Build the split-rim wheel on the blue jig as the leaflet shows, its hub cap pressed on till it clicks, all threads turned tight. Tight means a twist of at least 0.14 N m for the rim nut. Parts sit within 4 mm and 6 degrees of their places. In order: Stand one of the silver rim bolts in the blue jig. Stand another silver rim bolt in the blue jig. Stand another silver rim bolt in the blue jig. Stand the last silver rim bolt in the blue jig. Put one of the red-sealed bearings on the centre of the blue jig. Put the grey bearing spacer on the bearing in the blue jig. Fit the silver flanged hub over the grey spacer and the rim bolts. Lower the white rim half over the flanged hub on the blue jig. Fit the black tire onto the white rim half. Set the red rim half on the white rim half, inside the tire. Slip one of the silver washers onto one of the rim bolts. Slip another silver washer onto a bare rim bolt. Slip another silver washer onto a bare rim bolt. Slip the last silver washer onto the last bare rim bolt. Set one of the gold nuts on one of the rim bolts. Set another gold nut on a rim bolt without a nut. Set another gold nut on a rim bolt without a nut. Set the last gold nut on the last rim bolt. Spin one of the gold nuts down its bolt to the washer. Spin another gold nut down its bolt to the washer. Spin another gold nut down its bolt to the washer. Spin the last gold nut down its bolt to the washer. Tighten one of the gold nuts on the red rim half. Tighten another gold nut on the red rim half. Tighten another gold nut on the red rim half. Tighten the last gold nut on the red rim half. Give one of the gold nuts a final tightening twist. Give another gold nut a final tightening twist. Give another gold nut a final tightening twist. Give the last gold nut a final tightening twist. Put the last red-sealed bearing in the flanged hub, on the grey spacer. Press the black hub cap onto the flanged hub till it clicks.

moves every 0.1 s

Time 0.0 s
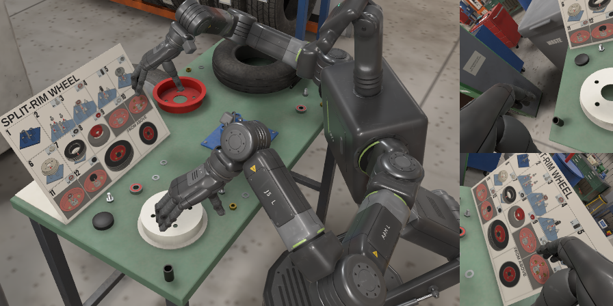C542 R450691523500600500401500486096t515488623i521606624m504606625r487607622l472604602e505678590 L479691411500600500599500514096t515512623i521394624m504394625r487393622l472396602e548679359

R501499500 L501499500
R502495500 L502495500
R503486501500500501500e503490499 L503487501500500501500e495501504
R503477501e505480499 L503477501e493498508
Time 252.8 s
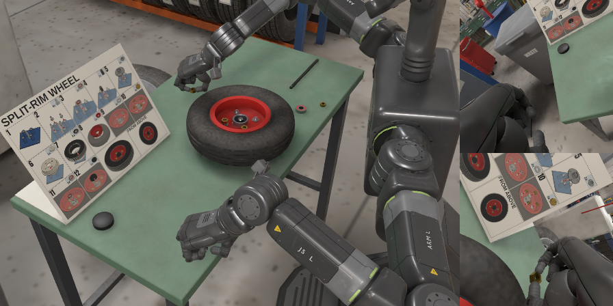C542 R471709547502597524401499511005t517532607i518560608m507544567r490542559l478541554e554640581 L487695390500600500597500476009t518470606i518435608m506457574r490460566l478461559e569666336

R552489486500485499500l500501499
R553490486500484499500l500500499e534491521
R552492486500484499500
R547504488499486499500 L501499501500500501500
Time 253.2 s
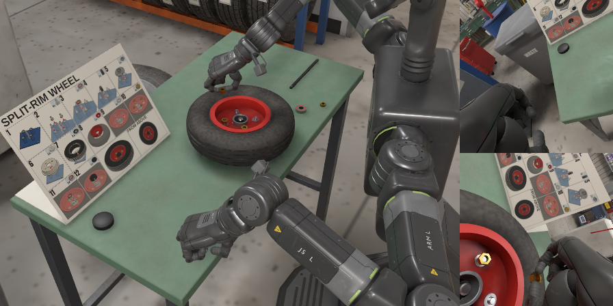C542 R495705540496597524401499486005t517532606i518560608m506545565r490543558l478541552e568637591 L487695389500600500597500476009t518470606i518435608m506457574r490460566l478461559e569666336

R538518490499488499500
R523530495
R509534499500498499500t501503499
R501523500t500502499i500496498r500499501l501500501
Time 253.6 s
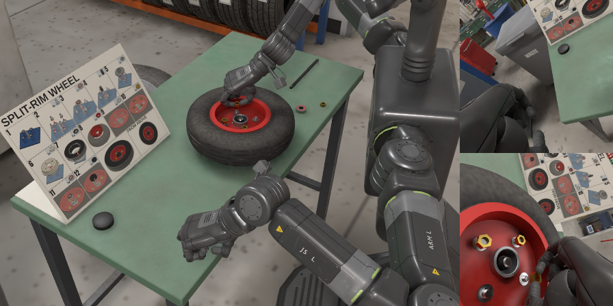C542 R503717538495597523402500478005t518532607i518560608m506545565r490543558l478541552e572643595 L487695390499600500597501476009t518470606i518435608m506457574r490460566l478461559e570666336

R500509500m500499501
R500500500m500499502r500499502l500499502
hold
hold
R500501501
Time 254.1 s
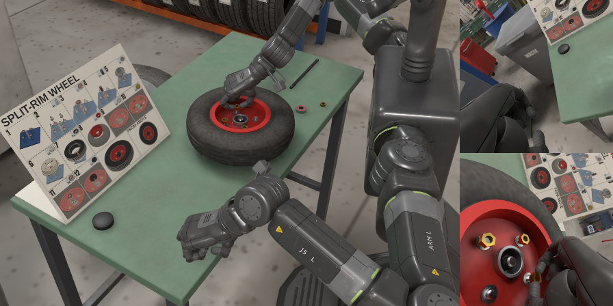C542 R503717538495597523402500478005t517532607i518560608m507544567r490541560l478540554e571644595 L487695389499600500597501476009t518470606i518435608m506457574r490460566l478461559e570666336

R499503502
R499503502
R500503501
R501503501
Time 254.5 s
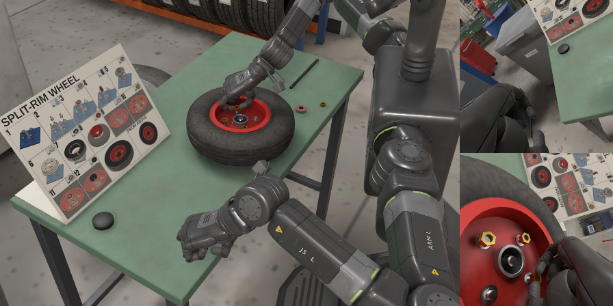C542 R503719538495597523402500478005t517532607i518560608m507544567r490541560l478540554e571645595 L487695389500600500597500476009t518470606i518435608m506457574r490460566l478461559e570666336

R501503501
R500502501
hold
hold
Rt500501500i501497499m500500501
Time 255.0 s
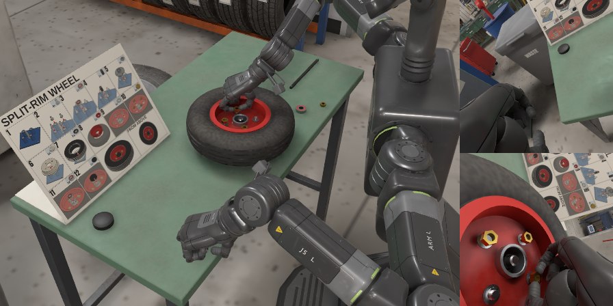C542 R503720538495597523402500478005t517532607i518560608m506544568r490541560l478540554e570645595 L487695389500600500597501476009t518470606i518435608m506457574r490460566l478461559e570666336

Ri500499500
Rt500499500i500501500m500500499
Rt500499500m500500499
Rt500498500i500502500
Rt500497500i500503500
hold
Rt500500499m500500503r500500502l500500502
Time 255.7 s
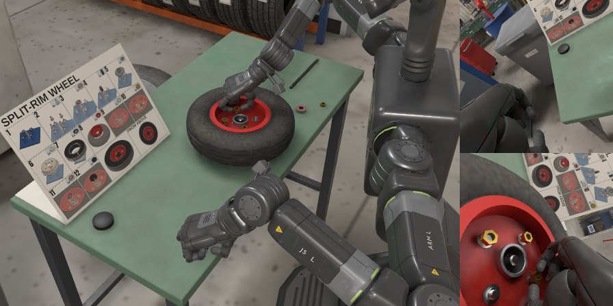C542 R503720538495597523402500478010t517528607i518564608m507544567r490541560l478540554e570645595 L487695389500600500597500476009t518470606i518435608m506457574r490460566l478461559e570666336

Rm500500505l501499503
Rt500501500m500500505r500500503l501499504
Rm500500504
Rr500500502
Rr500500502l500500501
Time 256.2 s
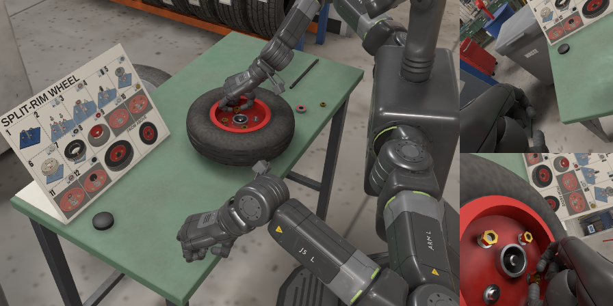C542 R503720538495597523402500478009t518529607i518564608m507543573r490541563l479539559e570645595 L487695389500600500597501476009t518470606i518435608m506457574r490460566l478461559e570666336

Rm500500501
Rr500499501
Rr500499501
R500490501e503491499
R500473501m499501501
R501460500
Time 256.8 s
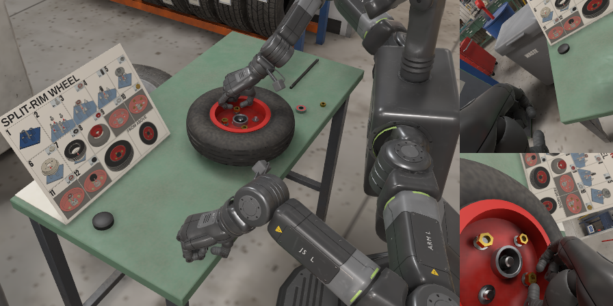C542 R503717538495597523402500478009t518529607i518564608m506543574r490540566l479539559e572642595 L487696390500600500597500476009t518470606i518435608m506457574r490460566l478461559e570666336

R501457500
R501467500
R500484501m501500500
L500499501
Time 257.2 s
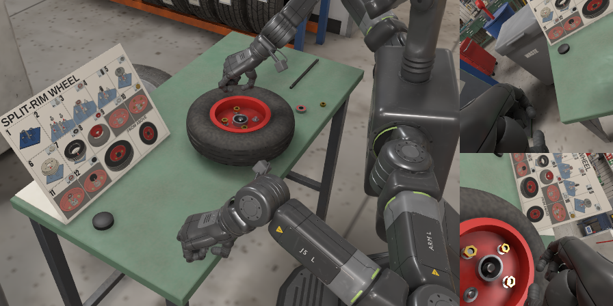C542 R503702538495597523402500478010t518529607i518564608m506544575r490540566l479539559e576637594 L487695389499600500597501476009t518470606i518435608m506457574r490460566l478461559e570666336

hold
hold
hold
hold
B499497495
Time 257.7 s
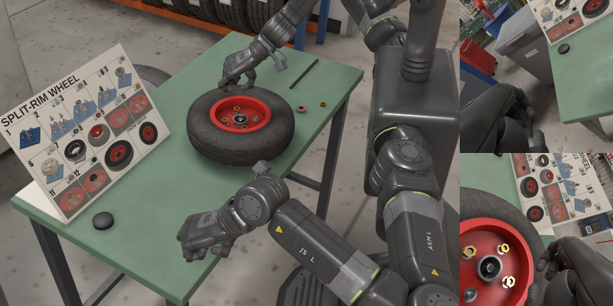C542 R503702538495597523402500478010t518529607i518564608m507544575r490540566l479539559e576637594 L487695389500600500597501476009t518470606i518435608m506457574r490460566l478461559e570666336

B498489481
B496479464
B494473454
B494474455
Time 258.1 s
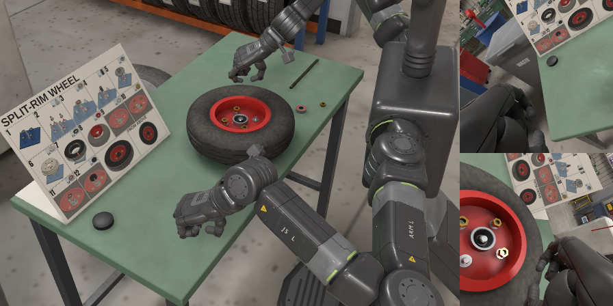C542 R513702554497597524401500487010t518529607i518564608m507544575r490540566l479539559e591637603 L483696407500600500594500467009t518470606i518435608m506457574r490460566l478461559e561666346

B496481467
B498492486
hold
hold
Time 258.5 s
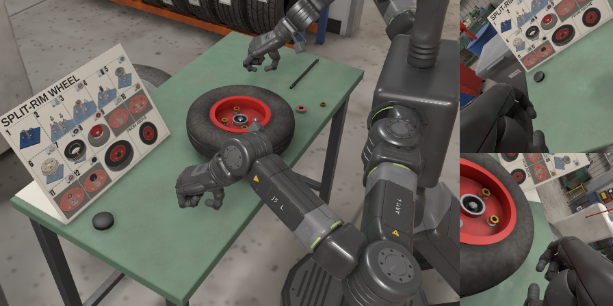C542 R521702564498597523400500493010t518529607i518564608m507544575r490540566l479539559e601636608 L483695420499600500592501461009t518470606i518435608m506457574r490460566l478461559e556666353

R499499500500500500500
hold
R502500504
hold
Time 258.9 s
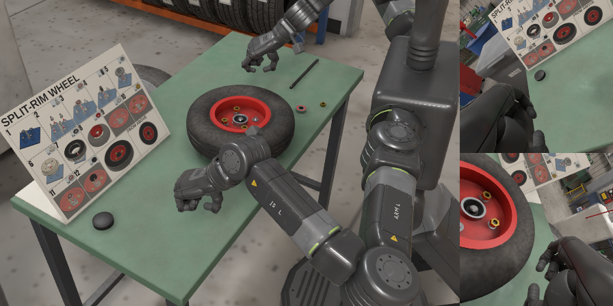C542 R521702564498597523400500493010t518529607i518564608m507544575r490540566l479539559e601637608 L482695419500600500592500462009t518470606i518435608m506457574r490460566l478461559e556666353

hold
hold
hold
R501499501500501500500
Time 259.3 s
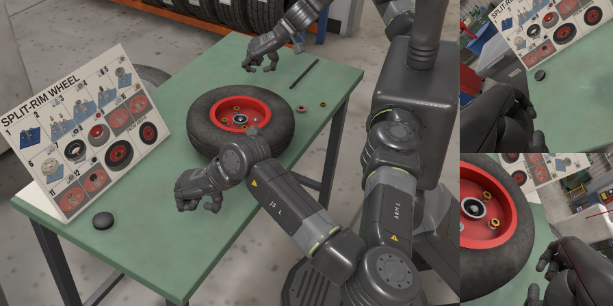C542 R520702563498597523400500493010t518529607i518564608m507544575r490540566l479539559e601637608 L482695419500600500592501462009t518470606i518435608m506457574r490460566l478461559e556666353

R503496502500505500500
R504494502500510500500
R506498502500515500500
R507504502500518500500
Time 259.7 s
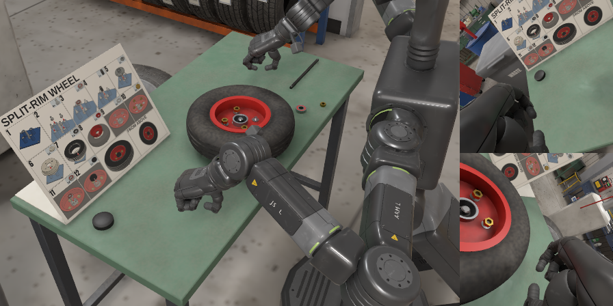C542 R522701564501597523400500507010t518529607i518564608m507544575r490540566l479539559e600635607 L482695419500600500592501462009t518470606i518435608m506457574r490460566l478461559e556666353

R508507502500519500500
R508508502500519500500t500499500i500501500
R507508502500519500500
R508508502500519499500e484495491
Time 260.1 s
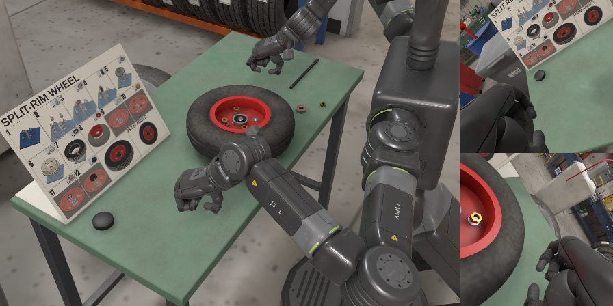C542 R525704564507597522406499534011t518529607i518565608m507544575r490540566l479539559e594634605 L482695419500600500592500462009t518470606i518435608m506457574r490460566l478461559e556666353

R508508502500519499500e485495492
R509507503500519500500e485496490
R510507503500519500500e486499492
R510507503500519500500
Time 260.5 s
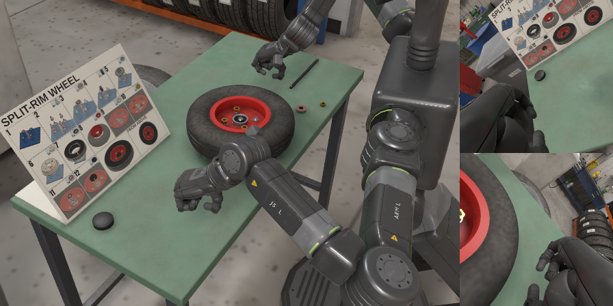C542 R529707565512597519417500555011t518529607i518565608m507544575r490540566l479539559e588633601 L482695419500600500592501462009t518470606i518435608m506457574r490460566l478461559e556666353

R512508502500519499500
R514509502500519499500t500499500
R516509502500519500500
R517508502500519500500
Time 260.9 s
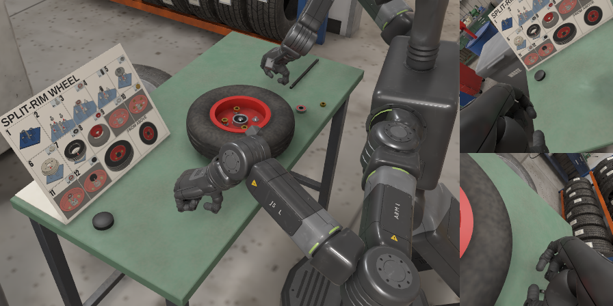C542 R535711565518597514438500579012t518528607i518565608m507544575r490540566l479539559e583634599 L482695419500600500592500462009t518470606i518435608m506457574r490460566l478461559e556666353

R517508502500519499500
R517508502500519499500i500501500
R517508502500519500500
R518508502500519500500e495503498
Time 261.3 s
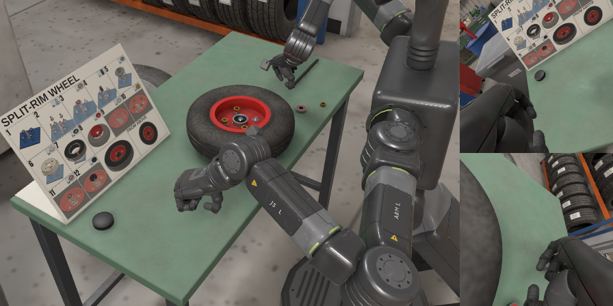C542 R541714565521597510459500591012t518528607i518566608m507544575r490540566l479539559e581636599 L482695419500600500592501462009t518470606i518435608m506457574r490460566l478461559e556666353

R518508502500519500500
R518508502500519499500t500499500
R519508502500519499500
R520509503500519500500
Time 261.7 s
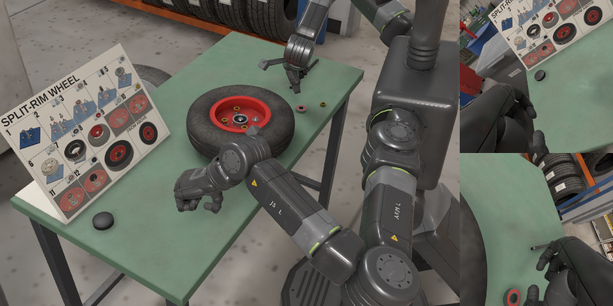C542 R550718566523597503489500599013t518527607i518566608m507544575r490540566l479539559e579638599 L482695419500600500592501462009t518470606i518435608m506457574r490460566l478461559e556666353

R522510503500519500500
R524511503500519499500i499501500
R522510502500519499500
R517508502500519500500
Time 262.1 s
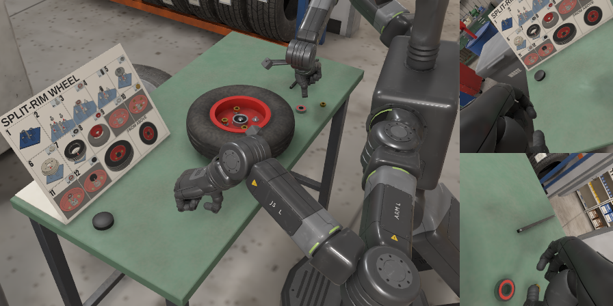C542 R559723566523597497517499599013t518527607i517567608m507544575r490540566l479539559e581642601 L482695419500600500592500462009t518470606i518435608m506457574r490460566l478461559e556666353

R514507502500519500500e505504505
R513507502499519500500e507504506
R513506502500519500500e507505506
R513506503500519500500e508507506
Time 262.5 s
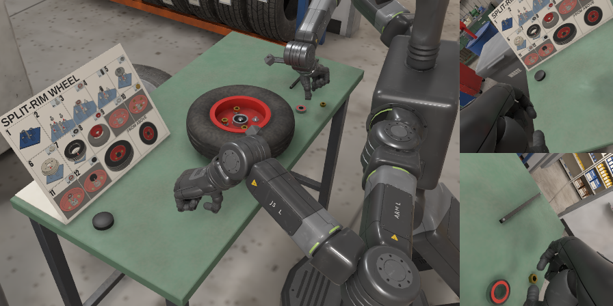C542 R564726566521597491543500590014t518527607i517567608m507544575r490540566l479539559e584644604 L482695419499600500592501462009t518470606i518435608m506457574r490460566l478461559e556666353

R514507503500520499500e511507509
R515507502499520500500t500499500e512506507
R515508502499519500500e513508508
R516507502500518500500e514507508
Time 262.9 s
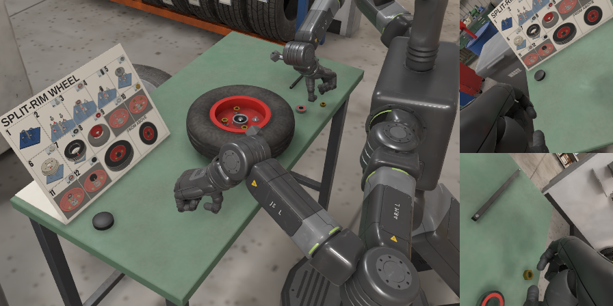C542 R570729567517597485567500575014t518526607i517567608m507544575r490540566l479539559e588648607 L482696419500600500592500462009t518470606i518435608m506457574r490460566l478461559e556667353

R514506502500516500500
R511506502500513500500
R506503501500508500500
hold
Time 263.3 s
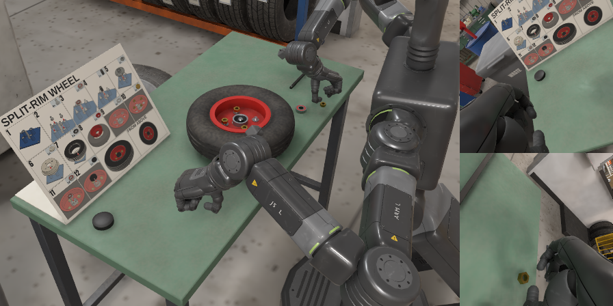C542 R575731567514597482580500561014t518526607i517567608m507544575r490540566l479539559e593650609 L482695419500600500592501462009t518470606i518435608m506457574r490460566l478461559e556667353

hold
hold
R500510503499499499500
R499519504
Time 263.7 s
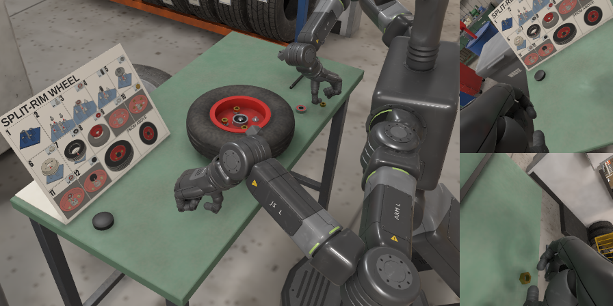C542 R575733567515597482579500561014t518526607i517567608m507544575r490540566l479539559e593650610 L482695419499600500592501462009t518470606i518435608m506457574r490460566l478461559e556667353

R499519503
R500512501
R500505501
R500502501i500501500
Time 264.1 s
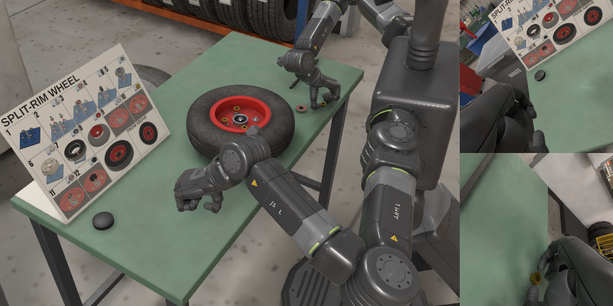C542 R574738568515597482579499561014t518526607i517567607m507544575r490540566l479539559e591654609 L482695419499600500592501462009t518470606i518435608m506457574r490460566l478461559e556667353

Rt500503500i500497500
R500501501t500505500i501495501
hold
Rt500503500i500496501
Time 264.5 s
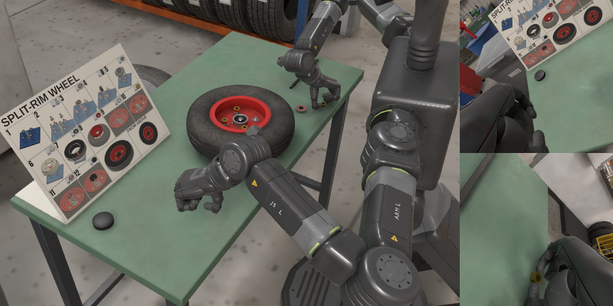C542 R575738568515597482579499561008t518530607i518563607m507544575r490540566l479539559e591654610 L482695419499600500592501462009t518470606i518435608m506457574r490460566l478461559e556667353

Rt500502500i500496501
Rt500498499i499500500
Rt500500499i500498499m500500498r500500499l500500499
Rt500502499m500500497r500500497l501500497
